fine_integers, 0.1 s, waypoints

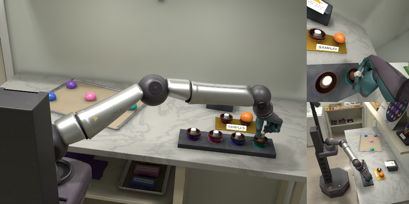R 431 -671 57, 0 0 -100, 80 -60 0, 7, tips 17 31 106, 18 61 108, 6 43 72, -10 41 63, -21 40 57. Base. Camera -783 -416 763, 89 12 -45, 15 -99 4
43074,-67066,5714,28112,14000,46,664,1730,3058,10627,1795,6130,10756,590,4314,7177,-1016,4053,6345,-2144,3978,5714,0,0,0

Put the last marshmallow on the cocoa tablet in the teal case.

43102,-66998,5642,28057,14099,67,568,1730,3099,10549,1792,5996,10703,582,4318,7171,-1028,4064,6387,-2111,3988,5713,-47,63,6
